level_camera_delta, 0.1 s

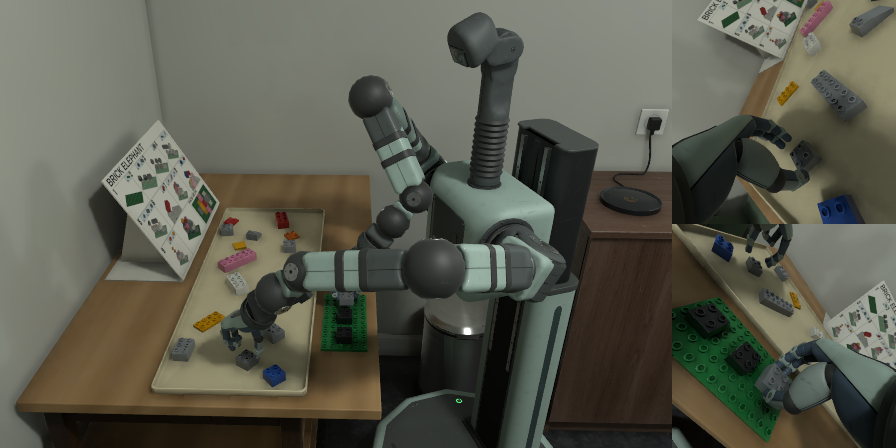R 22 763 1083, 0 100 0, -100 0 3, 26, tips 13 19 104, 20 57 105, 5 58 105, -9 36 46. L -175 760 896, 0 100 0, 82 0 -57, 42, tips 13 -12 105, 20 -67 106, 5 -67 106, -8 -34 55. Base. Camera 1586, 0 48 88, 100 0 0

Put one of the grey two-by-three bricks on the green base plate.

R500505500500500500485t502520494i499489497m500492497r500500500 L500500500500500500499t500500500i500500500m500500500r500500499 B500500500
